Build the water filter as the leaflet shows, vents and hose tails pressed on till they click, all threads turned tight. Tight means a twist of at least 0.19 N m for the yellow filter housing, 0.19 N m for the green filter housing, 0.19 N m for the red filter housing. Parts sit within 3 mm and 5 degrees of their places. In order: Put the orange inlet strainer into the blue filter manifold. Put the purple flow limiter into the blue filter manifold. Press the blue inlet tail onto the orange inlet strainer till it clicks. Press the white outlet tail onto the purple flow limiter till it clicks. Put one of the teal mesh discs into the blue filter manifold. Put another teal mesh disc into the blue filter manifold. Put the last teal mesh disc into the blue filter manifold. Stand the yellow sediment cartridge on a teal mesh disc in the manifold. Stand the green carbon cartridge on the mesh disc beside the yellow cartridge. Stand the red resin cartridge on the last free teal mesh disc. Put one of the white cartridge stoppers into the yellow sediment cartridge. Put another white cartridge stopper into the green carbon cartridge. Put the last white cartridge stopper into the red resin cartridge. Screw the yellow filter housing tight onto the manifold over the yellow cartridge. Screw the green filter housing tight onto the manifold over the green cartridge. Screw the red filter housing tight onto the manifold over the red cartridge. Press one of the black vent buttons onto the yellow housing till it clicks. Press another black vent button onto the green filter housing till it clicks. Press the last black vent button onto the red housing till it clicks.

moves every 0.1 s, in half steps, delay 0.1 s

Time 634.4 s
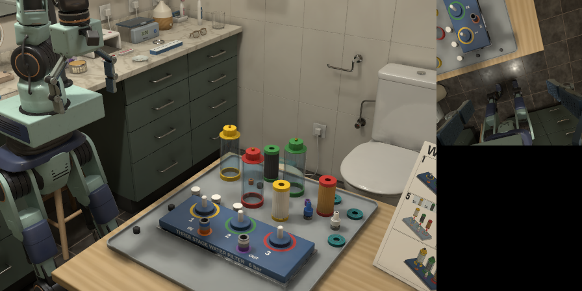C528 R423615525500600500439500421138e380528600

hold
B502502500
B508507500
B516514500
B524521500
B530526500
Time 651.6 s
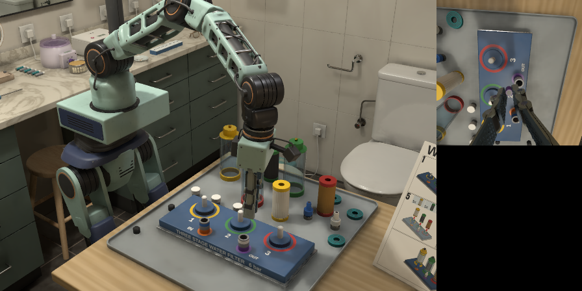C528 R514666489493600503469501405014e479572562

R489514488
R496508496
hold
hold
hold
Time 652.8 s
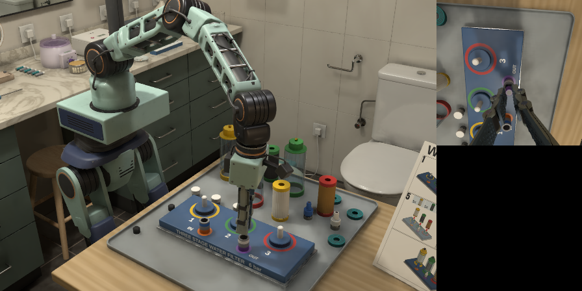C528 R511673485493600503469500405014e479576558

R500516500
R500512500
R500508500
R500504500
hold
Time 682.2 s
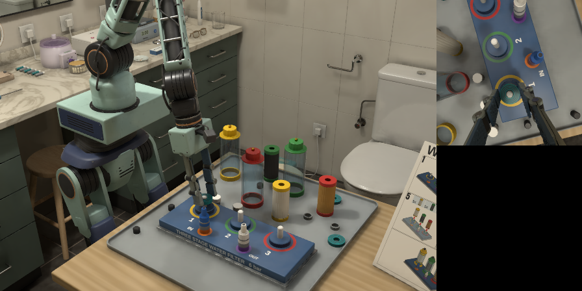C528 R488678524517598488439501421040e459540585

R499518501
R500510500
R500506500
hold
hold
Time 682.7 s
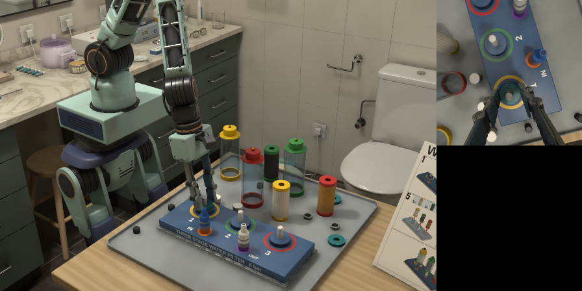C528 R488681524517598488439501421040e460542582

hold
R500500500500500500513
hold
hold
hold
hold
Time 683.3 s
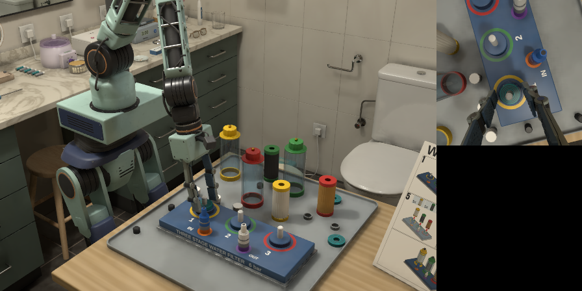C528 R488681524517598488439501421053e460542582

hold
R500478500
R503452500
R517430498501506501500
R536424494504514502503
R565434490506524500500
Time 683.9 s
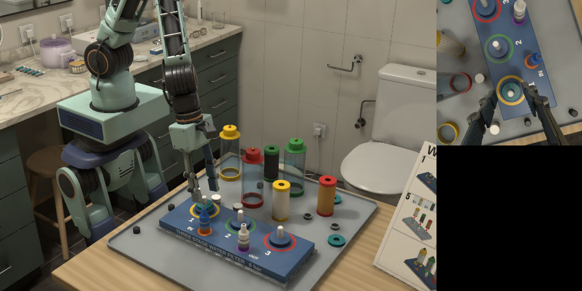C528 R489672524516598488437501422053e458539588

R585446488508532500500e547518529
R599462491510536502500
R606476495510538502500
R609488501508540500500
R609494507508542500500
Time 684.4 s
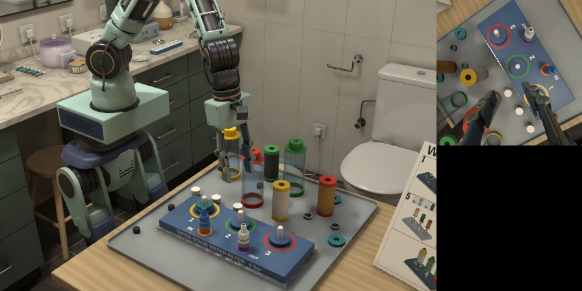C528 R511659522512599491418505443056e470544595

R606500515507542502500
R606502521507542502500
R604504525507542502500
R601504531507542502500e554566504
R601506539507544502500e551568504
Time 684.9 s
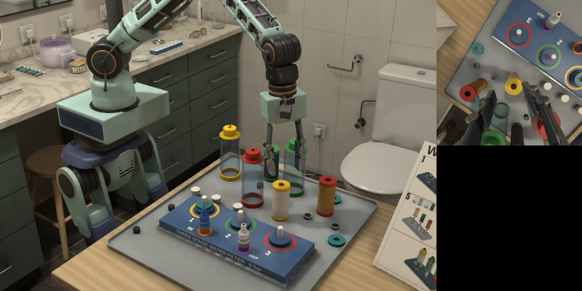C528 R540658526506600495402505480056e487560597

R599506543507542502500e542568498
R595514547506540503500
R588526549504538502500
R570554541503532500500
R549578531503524500500
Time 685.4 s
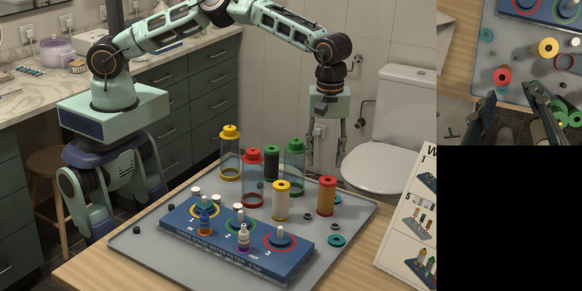C528 R566662539500600499402500519056e499580596

R529586519503514500500
R517576509501506499500
R506558503
R503540500
R500524500
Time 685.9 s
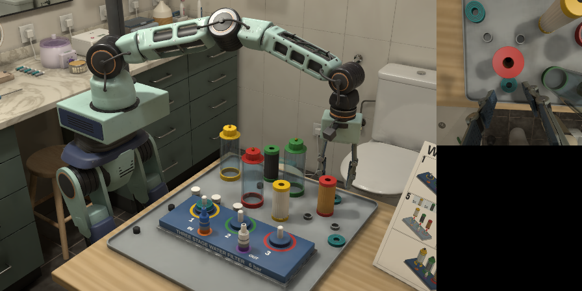C528 R573682544499600500405499531056e504594593

R501510499
R500504500
hold
hold
hold
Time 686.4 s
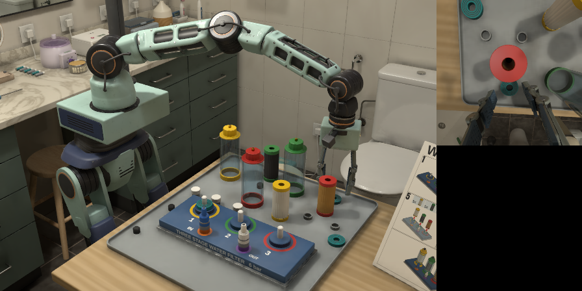C528 R573685544500600501405500530056e504595593

R500510500
R500522500
R500528500
R500524500
R500518500
R500514500
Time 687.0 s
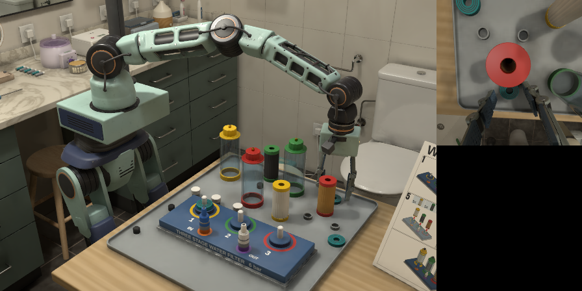C528 R573690544500600501405499530056e505598593

R500510500
R500506500
hold
R500500500500500500480
hold
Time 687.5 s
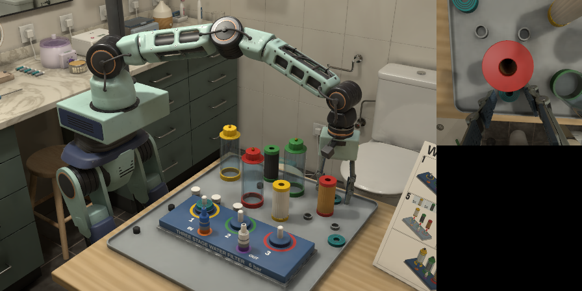C528 R573693544500600501405499530056e505599593

hold
hold
hold
hold
R500478500
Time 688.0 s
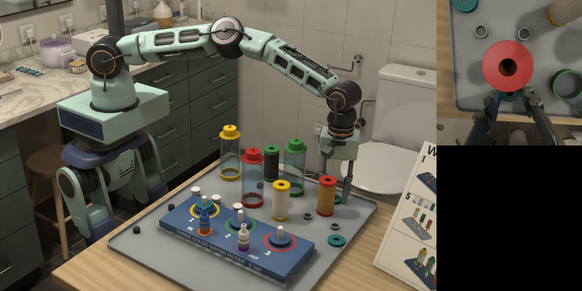C528 R573693544500600501405499530040e505599593

R500454500
R499430501e496470510
R497416500
R497404500
R497400497
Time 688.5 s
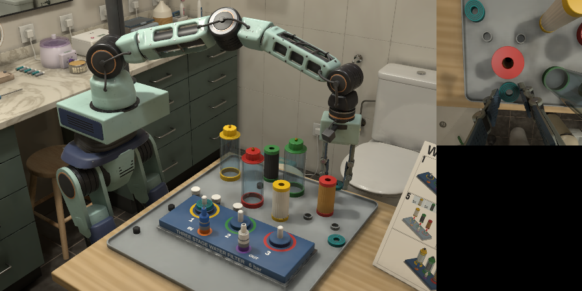C528 R573679544500600500405500530040e504592594

R494398497
R489404494
R469426482
R448452472
R430488462
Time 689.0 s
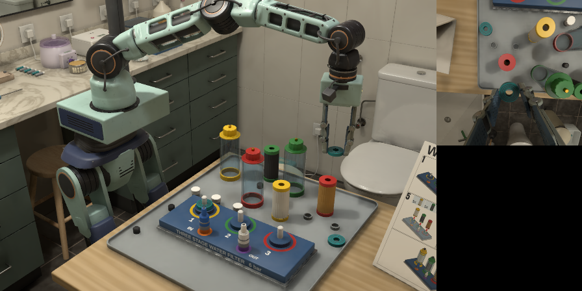C528 R570654542500600500405500530040e499580593

R418510454e483460517
R413522453e484468512
R415522454
R412522451
R415522451
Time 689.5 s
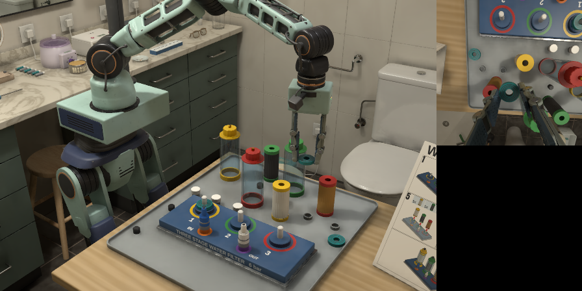C528 R549655530500600501405500530040e494569596

R415524451
R413524453
R413524453
R416526453e488494476
R426526457
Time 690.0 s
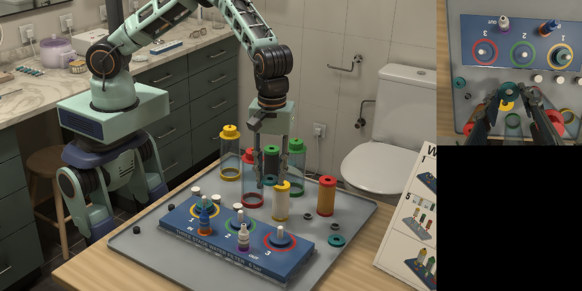C528 R525661517500600501405500530040e488563590

R438524468
R454520475
R471518484
R486514491
R494508497
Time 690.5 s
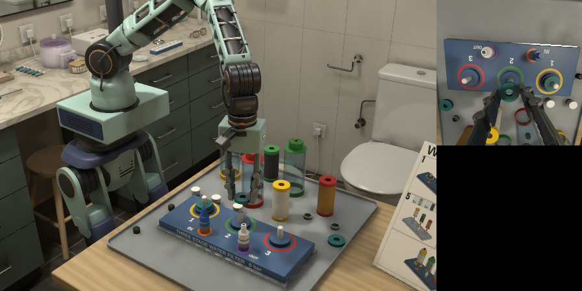C528 R510668508500600501405500530040e486563584

hold
hold
hold
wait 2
R500512500
R500524500
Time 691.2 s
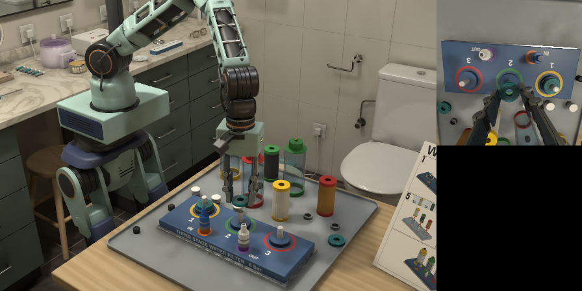C528 R510669508500600501405500530040e486563584

R500526500
R500520500
R500516500
R500516500
R500520500
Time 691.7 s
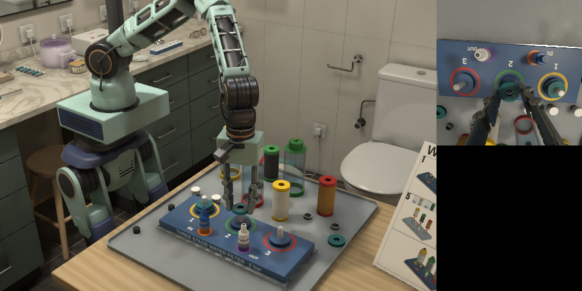C528 R510675508500600501405500530040e487566582

R500524500
R499524501
R499522501
R500516500
R501512499
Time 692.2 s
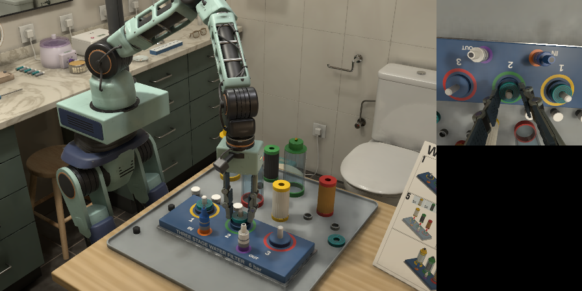C528 R509681508500600501405499530040e488568581

hold
R500502500
hold
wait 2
R500500500500500500513
hold
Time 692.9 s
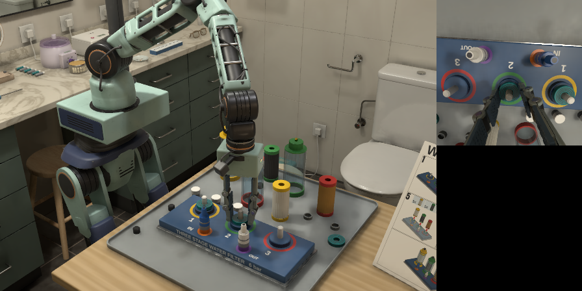C528 R510682508500600501405500530040e489569581

hold
hold
hold
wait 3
R500478500e500494511
R503452500
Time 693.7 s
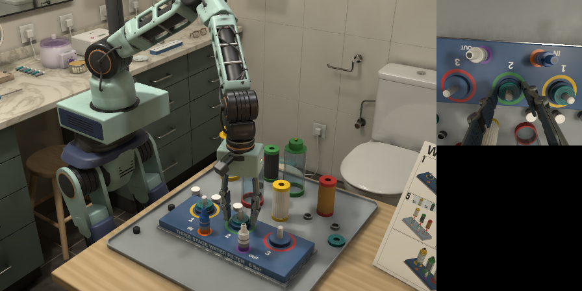C528 R510682508500600501405500530053e489568581

R516430499499492499500
R534420495497480497503
R562438490494460497500
R589466486493444496500
R605496483492436494500
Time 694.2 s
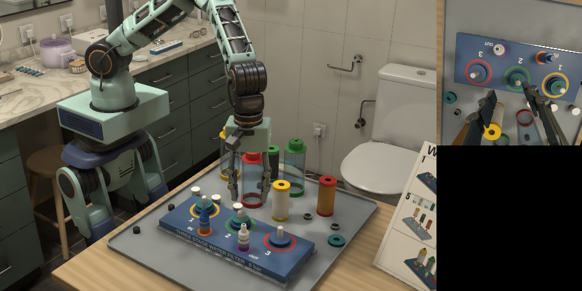C528 R517665507502600498401502515056e486563584

R605516483489434494500
R606528484487434493500e523548478
R604536484487438493500
R604544484487438495500
R598548484486440497500
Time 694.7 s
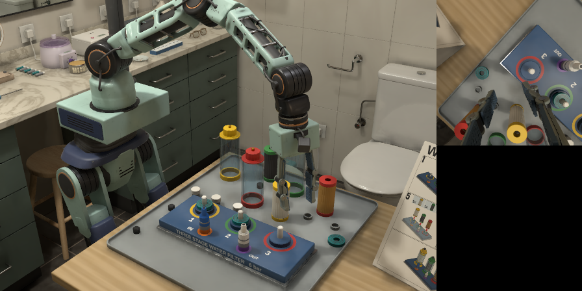C528 R545669503510599493410505456056e491575577

R584550486486450497500
R567550492489460497500
R543544492493474496500
R523536495496486496500
R510522496
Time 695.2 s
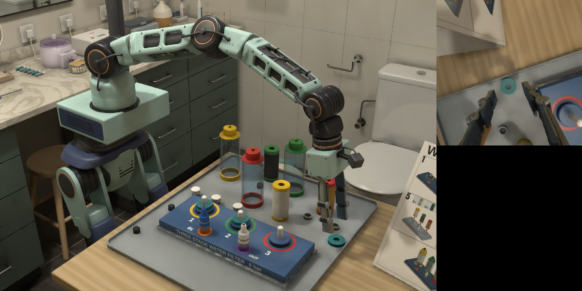C528 R565682500515598488437500423056e495593569

R503512500500498500500
hold
hold
R500500500
hold
R500502500
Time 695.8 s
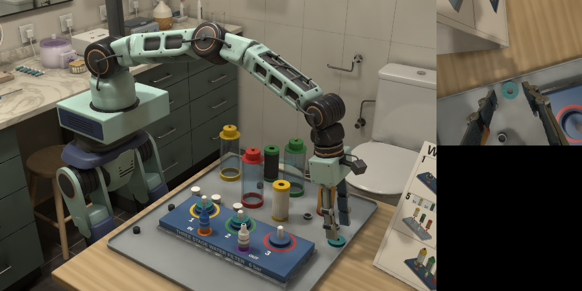C528 R566685500516598488439500421056e495596568

R500512500
R500522500
R501526499
R501526499
R500520500
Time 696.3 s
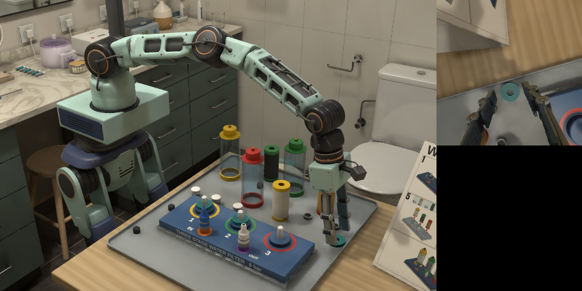C528 R567689499516598488439500421056e495598568

R500514500
R499508501
R500506500
hold
hold
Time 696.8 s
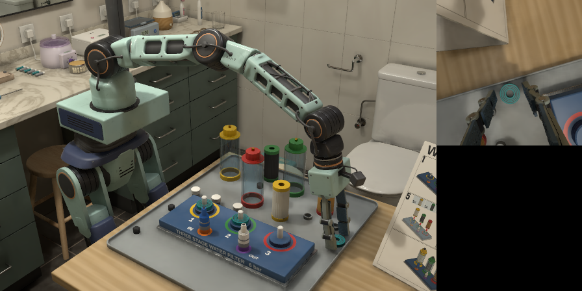C528 R567692500516598488439500421056e496600568

hold
R500500500500500500481
hold
hold
hold
hold
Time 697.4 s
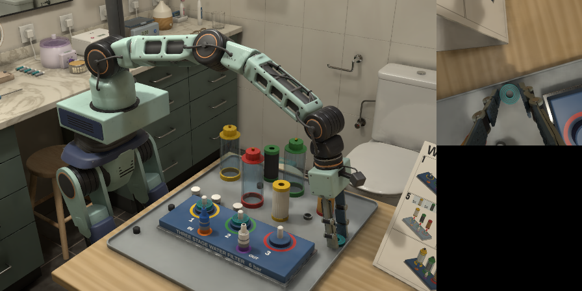C528 R567692500516598488439500421040e496600567

hold
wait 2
R499480499
R494456500
R477438497
R458432491e487432521
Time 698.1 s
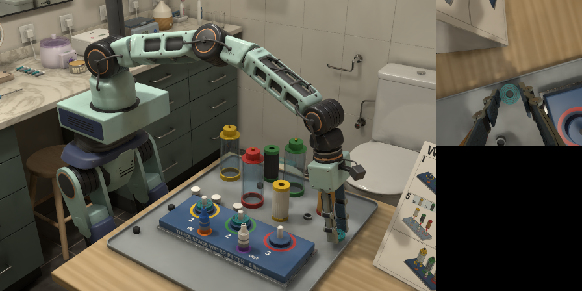C528 R566686499516598488439500421040e495597568

R437436486
R424446484
R416456481
R413462481
R420470483
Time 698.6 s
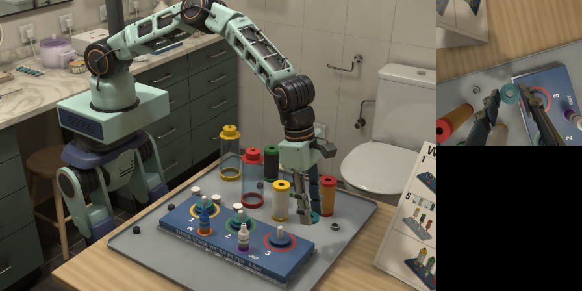C528 R547671495517598488439501421040e489577572

R431478486
R448492489
R465500492
R482506495
hold
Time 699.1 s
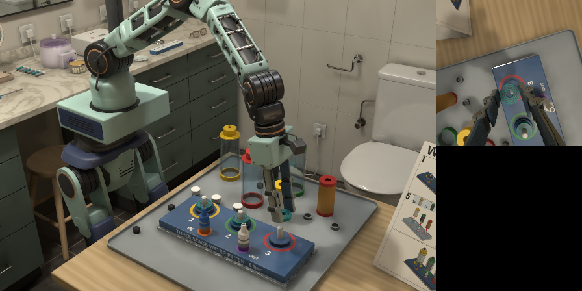C528 R532668492516598488439501421040e482566572

R500504500
R500502500
hold
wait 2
R501512499
R501522499
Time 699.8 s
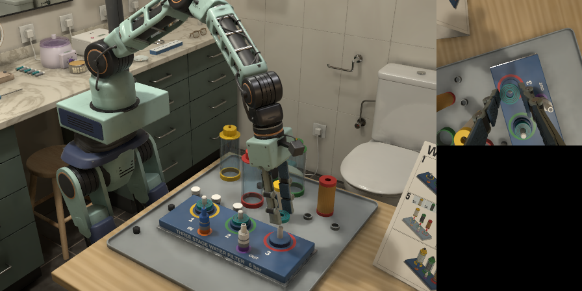C528 R532668492516598488439500421040e482566571

R500526500
R500520503
R500516500
R500516500
R500520500
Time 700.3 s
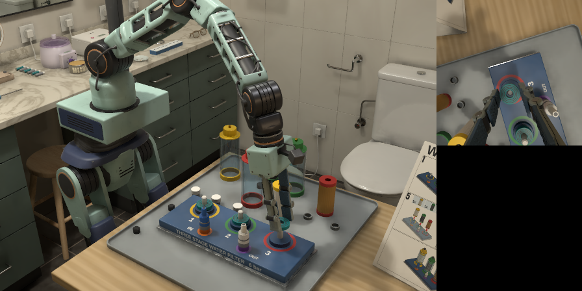C528 R532674492516598488439501421040e483569570

R500524500
R500524500
R500522500
R500518500
R500512500
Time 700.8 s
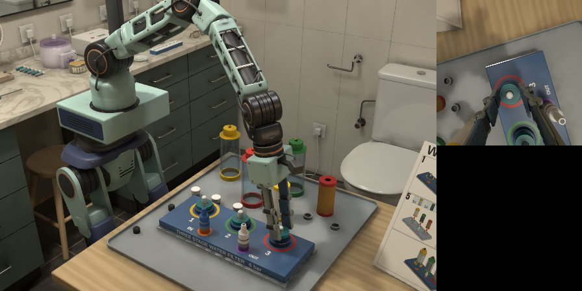C528 R532680492516598488439500421040e484571569

R500506500
hold
hold
hold
R500500500500500500513
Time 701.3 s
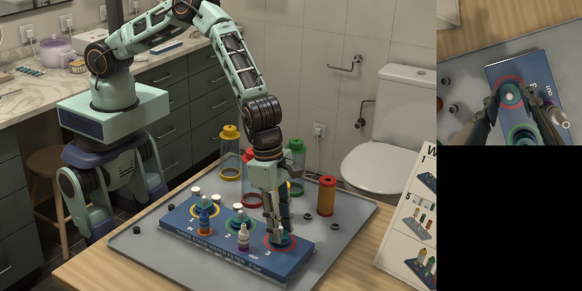C528 R532682492516598488439501421040e484572568

hold
hold
hold
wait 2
R500478500e500492508
R500456503e495480515
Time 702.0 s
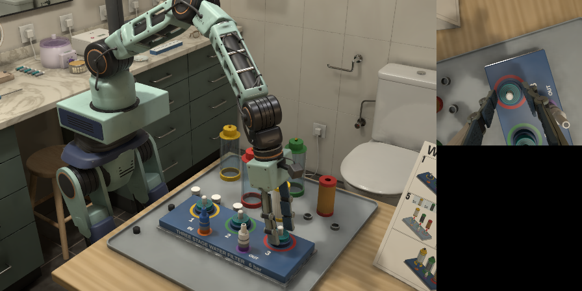C528 R532682492516598488439501421053e484572568

R503434514501494501500e491470522
R502426528501488504507
R506432552501476510500
R510446577504466516500
R512464591505460517500
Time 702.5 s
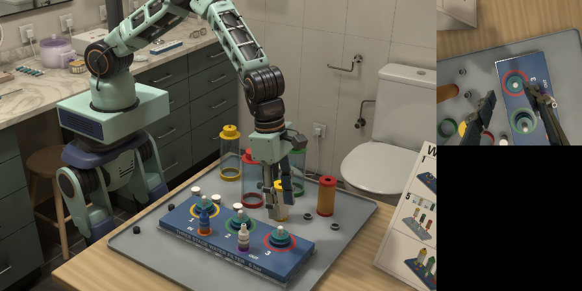C528 R533664500513599491450499413060e482562578

R512478594508458517500
R509490588510462516500
R508500575508468512500
R507510554505476509500
R504514533504486504500
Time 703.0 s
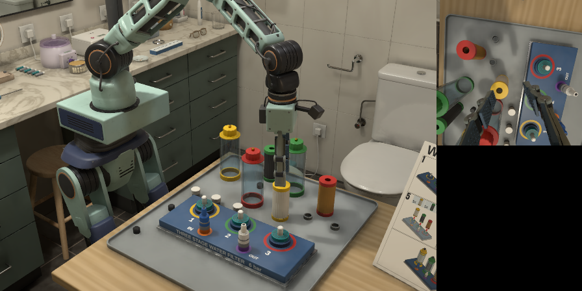C528 R535660522502600499482499402060e482557586

R504514516503494503500
R501508504501498501500
hold
hold
R499520499
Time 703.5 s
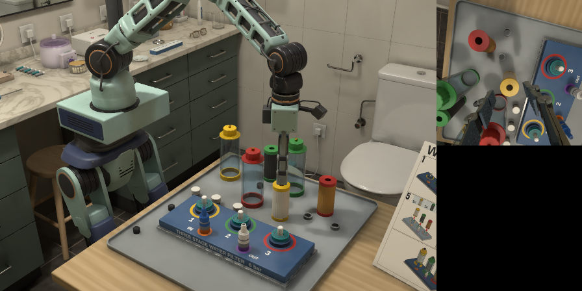C528 R536662526500600501486500401060e483558586

R500540500
R500548500e517520498
R500542500
R500532500
R500524500
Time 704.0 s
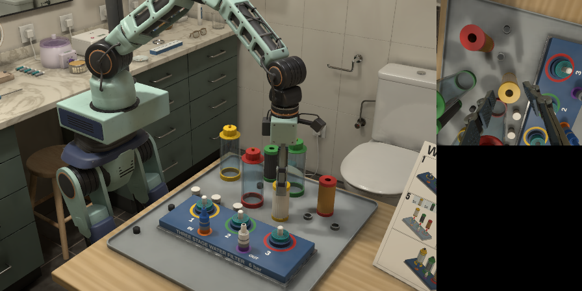C528 R536671526500600501486501401060e486562585

R500514500
R501508501
R500504500
hold
R500500500500500500478
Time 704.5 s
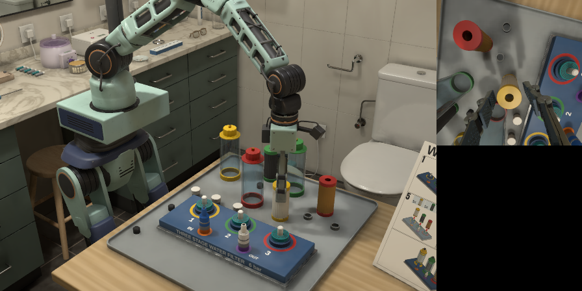C528 R536675526500600501486501401060e486563585

hold
hold
hold
hold
hold
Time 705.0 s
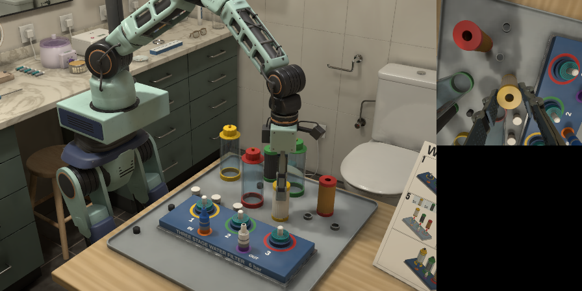C528 R536675526500600501486501401041e486563585

hold
hold
R499480501
R499456501
R494432500
R487422498
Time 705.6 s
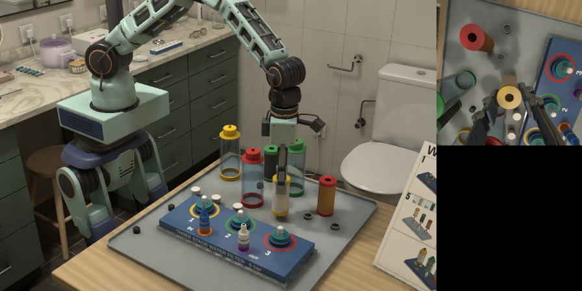C528 R535669526500600501486501401041e485561586

R470416498
R451422497
R429438498e454452519
R417458497
R410480498
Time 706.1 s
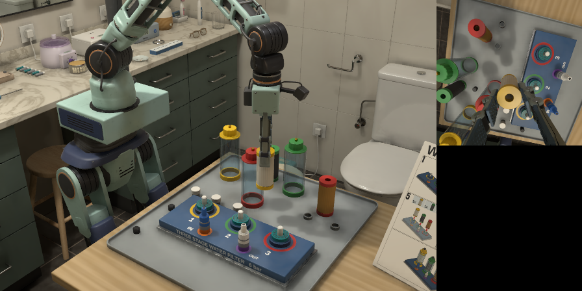C528 R523650525501600500486500401041e475549590

R405494496
R404504498
R407508498
R417512500
R431514500
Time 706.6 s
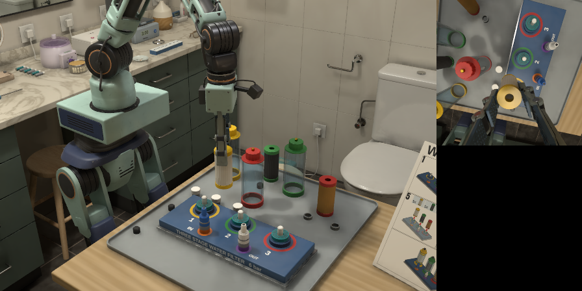C528 R498649524501600500486501401041e460539592

R452516499
R469516499
R484512498
R494506500
R500502500
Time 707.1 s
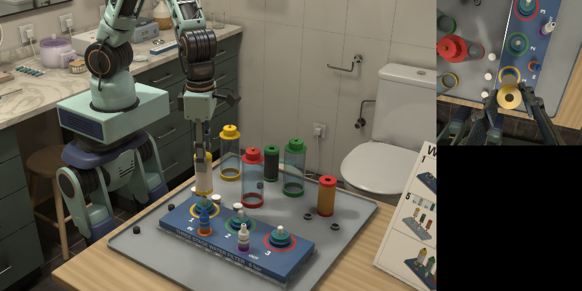C528 R488653524500600501486501401041e456537591

hold
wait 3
R500504500
R500508500
R500514500
R500516500
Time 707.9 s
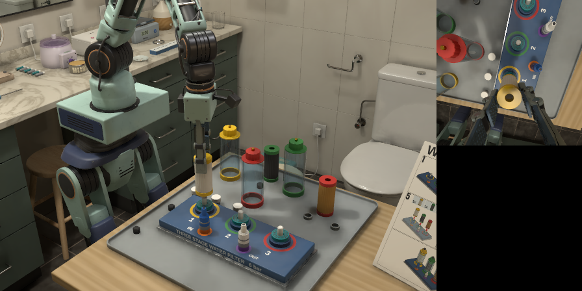C528 R488654524500600501486501401041e457537591

R500516500
R500514500
R500516500
R499518499
R497518500
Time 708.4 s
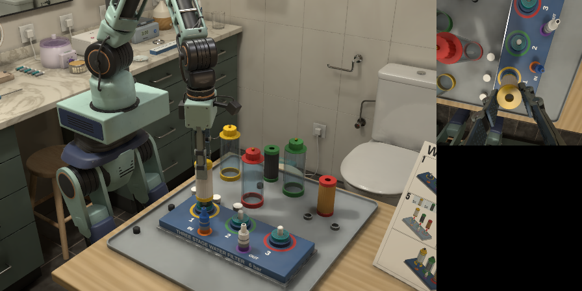C528 R488658524500600501486501401041e458538589

R499514501
R501510501
R503506500
hold
R500500500
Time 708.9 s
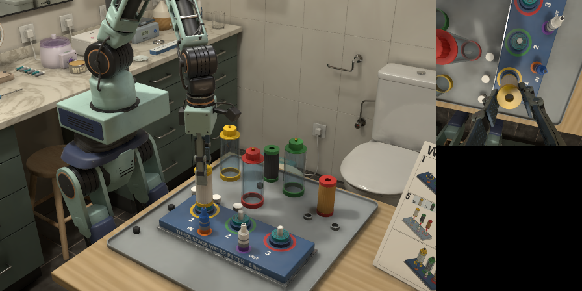C528 R488662524500600501486501401041e460540588

hold
hold
R500500500500500500515
hold
hold
hold
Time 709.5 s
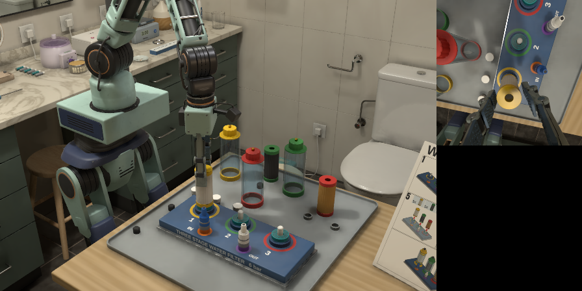C528 R488662524500600501486501401057e460539588

hold
hold
R500476500e495494513
R501452501
R510430510
R521426525500500500503
